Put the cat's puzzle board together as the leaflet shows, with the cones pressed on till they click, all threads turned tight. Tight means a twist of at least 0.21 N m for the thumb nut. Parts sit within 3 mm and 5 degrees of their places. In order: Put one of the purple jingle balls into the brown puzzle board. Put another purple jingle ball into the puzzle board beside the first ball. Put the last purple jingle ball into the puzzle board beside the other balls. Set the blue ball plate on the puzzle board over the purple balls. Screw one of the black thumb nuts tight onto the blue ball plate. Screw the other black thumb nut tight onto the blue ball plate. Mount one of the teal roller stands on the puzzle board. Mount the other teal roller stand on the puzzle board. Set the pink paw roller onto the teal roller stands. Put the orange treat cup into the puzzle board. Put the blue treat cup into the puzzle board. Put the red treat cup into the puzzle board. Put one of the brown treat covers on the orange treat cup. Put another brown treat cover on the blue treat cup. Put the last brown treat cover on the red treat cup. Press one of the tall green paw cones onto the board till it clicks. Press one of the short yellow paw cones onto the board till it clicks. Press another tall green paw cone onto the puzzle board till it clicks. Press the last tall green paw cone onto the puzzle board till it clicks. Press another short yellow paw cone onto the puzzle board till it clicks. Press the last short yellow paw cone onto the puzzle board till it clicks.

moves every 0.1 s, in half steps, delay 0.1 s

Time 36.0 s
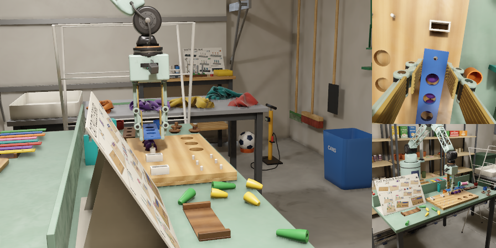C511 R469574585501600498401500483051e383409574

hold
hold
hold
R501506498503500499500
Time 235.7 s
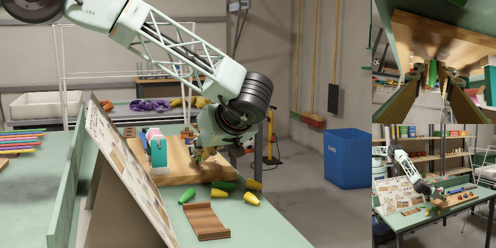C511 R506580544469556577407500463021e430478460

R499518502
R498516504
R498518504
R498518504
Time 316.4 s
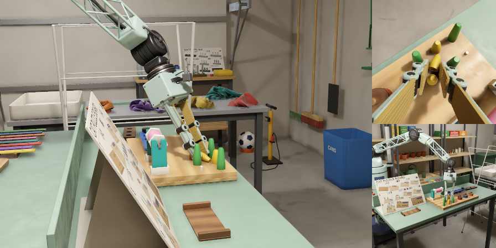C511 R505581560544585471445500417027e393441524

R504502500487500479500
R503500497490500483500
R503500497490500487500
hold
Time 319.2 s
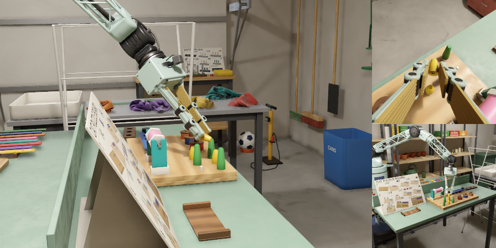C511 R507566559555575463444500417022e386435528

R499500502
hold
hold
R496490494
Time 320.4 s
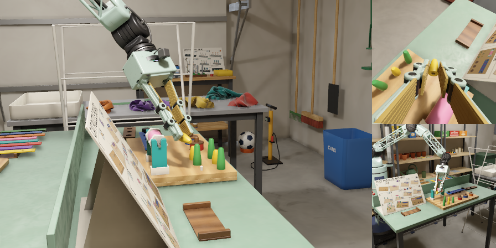C511 R494561533541577452422501437022e385421520

R542530400497538503500
R552552422496538500500
R559568442494536498500
R558572466493528497500
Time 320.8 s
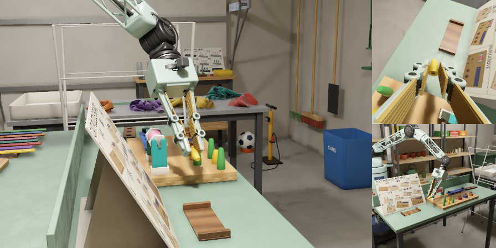C511 R502568514524578443408499461022e397432511

R555572477493522495500
R547566485494518493500
R539558490494514493500
R529546493494510493500
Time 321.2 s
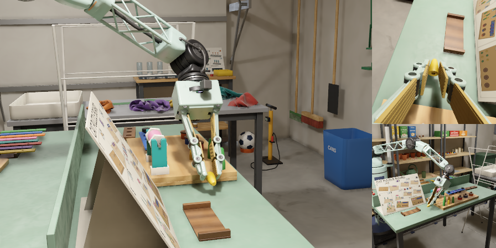C511 R512582509513576437403498478022e409462510

R518532494
R505522498499500497500
hold
R499504502
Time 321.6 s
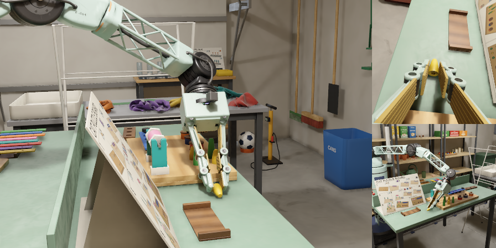C511 R515588508512575435402500481022e411477510

hold
hold
R501500498500500500513
hold
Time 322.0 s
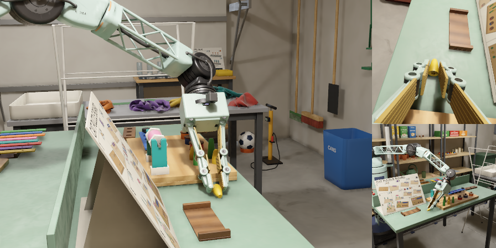C511 R515588509512575435402500481022e411476510

R500500500
hold
hold
hold
R501500498510500502500
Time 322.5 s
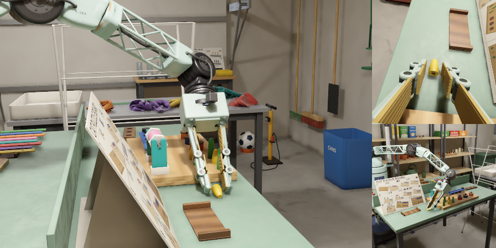C511 R515588508513575435402500481036e411476510

R502498496522500505500
R503494493532500507500
R502496496537500509500
R500496494541500511500
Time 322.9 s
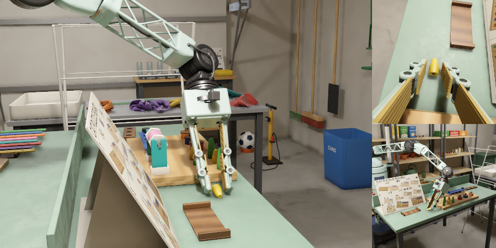C511 R516588508511584447402500481036e412467505

R501496492546500510500
R502498490549502512500
R502500490553502513500
R504502491556500512500
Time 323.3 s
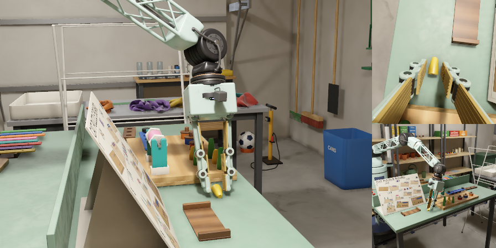C511 R516588506505596473402500481036e415451492

R505500489557500513500
R504496486557500513500
R505494487557502513500
R503494488557502513500
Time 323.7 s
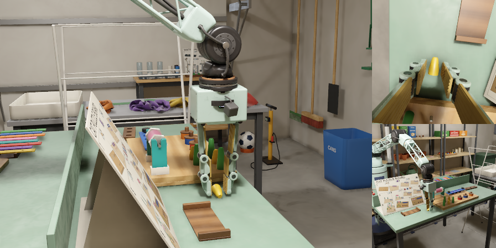C511 R516588504498600509402500481036e419444473

R505498489556500512500
R502502490554500512500
R504500491551500513500
R503502493547500511500
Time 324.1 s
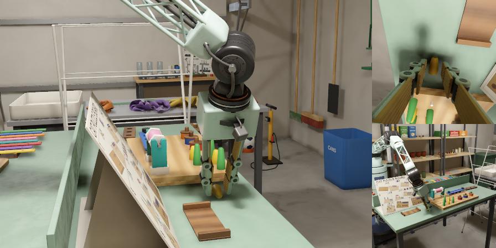C511 R516588502492590543402500481036e424447454

R503506493544500510500
R502504494538500507500
R502506494532500507500
R501504498522502505500
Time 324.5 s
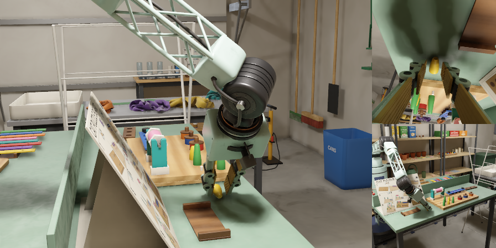C511 R517588501487576564402500481036e429458441

R501502498512502503464
R498500499504500500500
hold
hold
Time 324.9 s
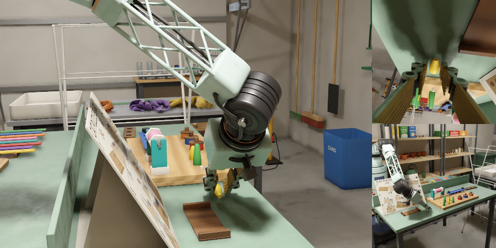C511 R517589500487571569402500481023e430463438

hold
hold
hold
hold
R500484500
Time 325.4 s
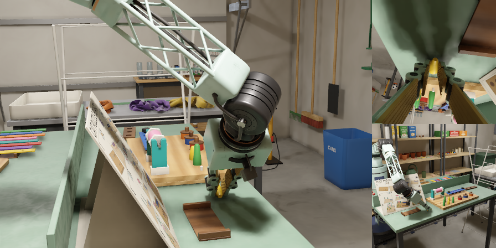C511 R517589500487571569402500481019e430463437

R497470501499502502500
R487464499498514514500
R477470499497528529500
R464480498496540542500
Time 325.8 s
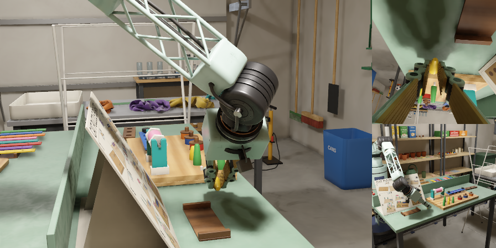C511 R515583501487570570401494489019e429458437

R458490497493548547500
R457496499493552553500
R456496501495552554500
R460494507495550554500
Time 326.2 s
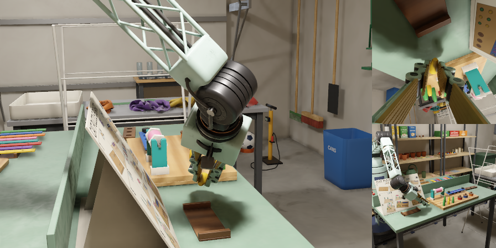C511 R507581500490568573412460525019e426447436

R464494513495548554500
R468492519494548556500
R471494523496548557500
R476492527497548555500
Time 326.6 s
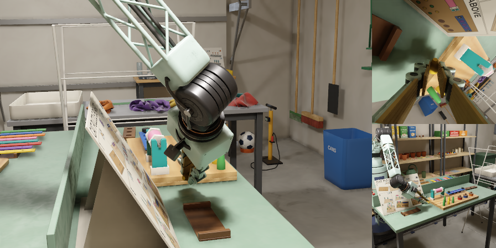C511 R499580504491566575449432554019e424441437

R480492533497548555500
R482490538496550557500
R487490540498548556500
R493490538498548556500
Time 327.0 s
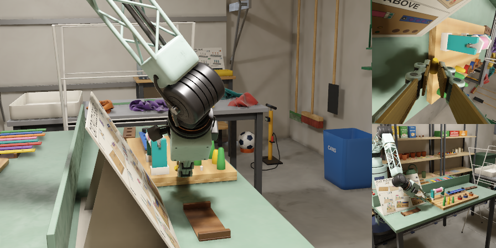C511 R495578511493564577502423564019e423437440

R500492537498548556500
R505492535499548558500
R511494535499548558500
R518496534500546556500
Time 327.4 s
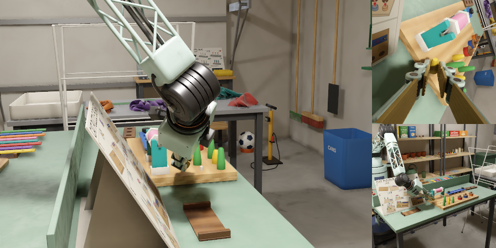C511 R496576519494561579555436554019e422437444

R524496532500546556500
R531496530499548558500
R534496527502548557500
R537496526503546555500
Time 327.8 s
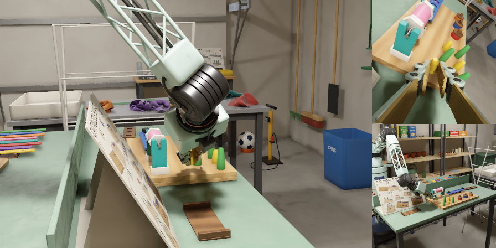C511 R501575525494559581590469529019e423441448

R534502523503544551500
R522512516501530535500
R511518509502516516500
R505514504
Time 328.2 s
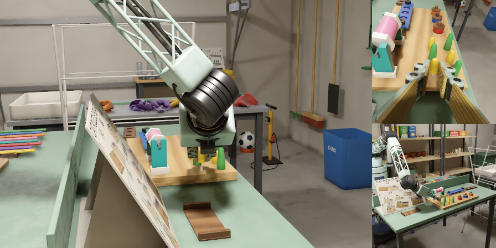C511 R507576529496557582600499505019e425447449

hold
hold
hold
R498504499499500502500
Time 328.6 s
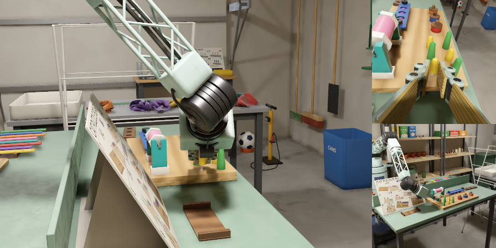C511 R508578530498556583600499503019e425449449

R498510499499502502500
R499516497
R498520499
R499520502
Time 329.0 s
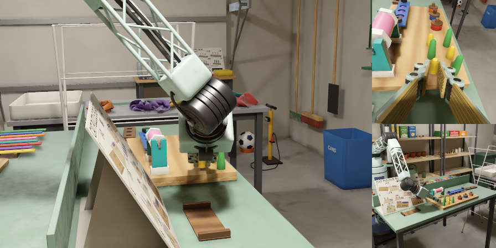C511 R507580529498556583600500502019e426449449

R501518503
R501514503
R500518504
R498520504
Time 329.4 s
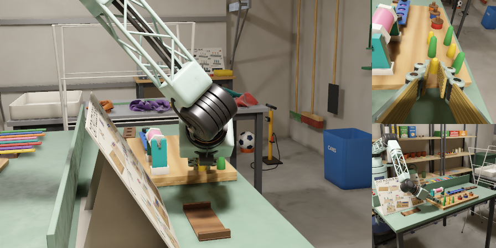C511 R507582530498555583600500503018e427452449

R498518504
R499512502
R499506502
R500500500
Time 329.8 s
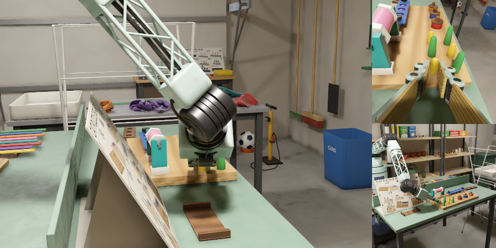C511 R507582530498555584600500502018e427452449

R500494500
hold
R500494500
hold
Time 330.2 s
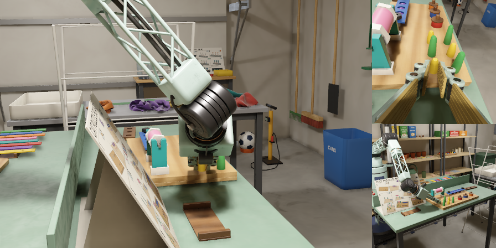C511 R507582530498557582600500502018e426451450

hold
R500494500502500501513
hold
hold
hold
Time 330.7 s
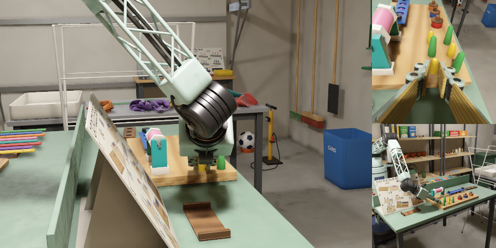C511 R507581530498556583600501502022e426451450

hold
hold
hold
hold
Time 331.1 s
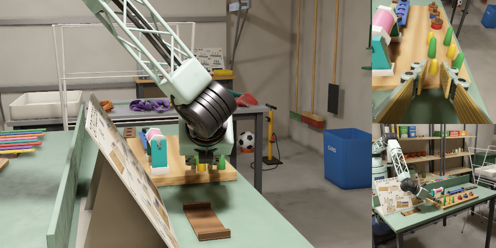C511 R507581530498556583600501502032e426451449

R501492487
R499480476497500501538
R495454470483500499500
R487432475468500498500
R473422482458498497500
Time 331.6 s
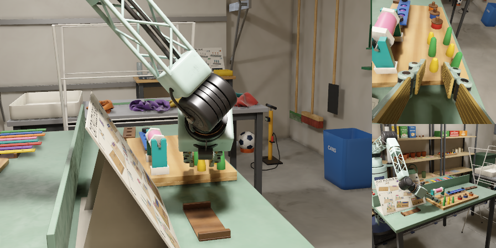C511 R507577525498559581600501502046e424445448

R465428481451498499500
R458430482448498500500
R452426480446498499500
R460438481453498498500
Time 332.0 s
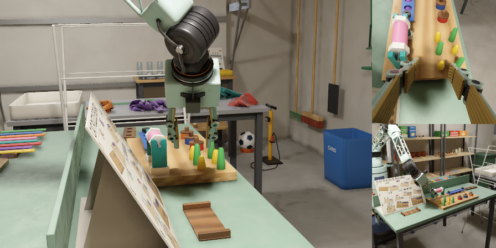C511 R500562521499580560600500501070e412418455

R475454487464498498500
R488476493478498502500
R494490500
R498498499495498502500
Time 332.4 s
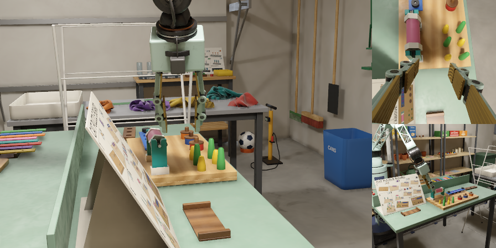C511 R494551518500592540600499501070e402404462

hold
hold
hold
hold
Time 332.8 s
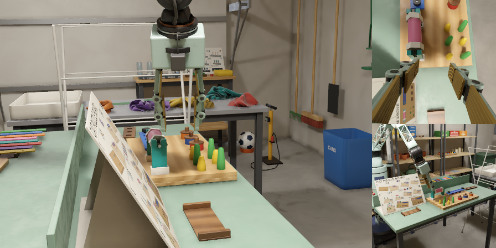C511 R494551518499592538600500502070e402404463

hold
hold
hold
hold
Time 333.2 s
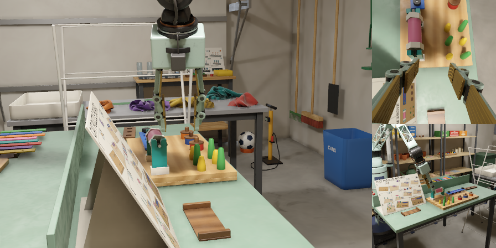C511 R494551518499592538600500502070e402404463

hold
hold
hold
hold
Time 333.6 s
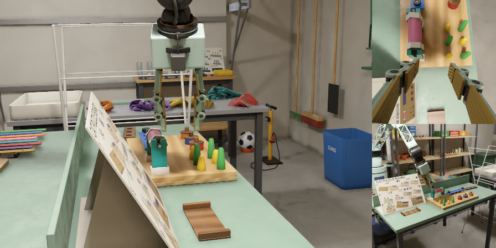C511 R494551518499592538600500502070e402404463

done
